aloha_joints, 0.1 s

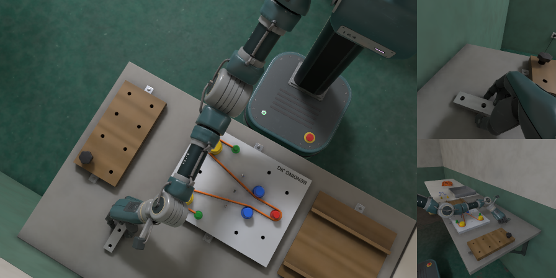R joints 52 7 -15 39 -27 -66 115, 777 -294 15, 54 0 -84, 0 -100 0, 19, tips 16 23 124, 15 70 125, 7 44 74, -10 40 66, -22 39 60. Torso joints 691. Base. Camera 622 -97 1184, -16 -9 -98, -50 87 0
[0.900, 0.128, -0.267, 0.682, -0.475, -1.153, 2.004, 0.19, 0.016, 0.023, 0.124, 0.015, 0.070, 0.125, 0.007, 0.044, 0.074, -0.010, 0.040, 0.066, -0.022, 0.039, 0.060, 0.691, 0.000, 0.000, 0.000]

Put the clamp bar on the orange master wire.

[0.903, 0.128, -0.268, 0.672, -0.477, -1.150, 2.007, 0.13, 0.015, 0.027, 0.124, 0.015, 0.065, 0.125, 0.007, 0.044, 0.075, -0.010, 0.040, 0.066, -0.021, 0.039, 0.059, 0.691, 0.000, 0.000, 0.000]
